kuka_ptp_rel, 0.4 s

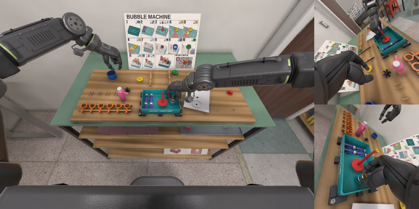R joints 103 42 -122 114 70 -30 31, 487 -74 64, 0 0 -100, 61 79 0, 12, tips 13 27 104, 20 52 105, 5 51 105, -8 34 48, -18 34 44. L joints 96 45 -97 75 124 -65 -55, 588 189 160, 0 0 -100, -22 98 0, 7, tips 12 -25 105, 13 -53 105, 5 -37 62, -8 -34 56, -18 -33 50. Torso joints 682. Base. Head 0 54. Camera 127 0 522, 58 0 -82, 0 -100 0

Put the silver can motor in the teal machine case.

R: PTP_REL {A1 -0.85, A2 0.04, A3 -0.05, A4 -0.14, A5 -1.20, A6 0.26, A7 0.52}
R: GRIP(0.0)
L: GRIP(7.4)
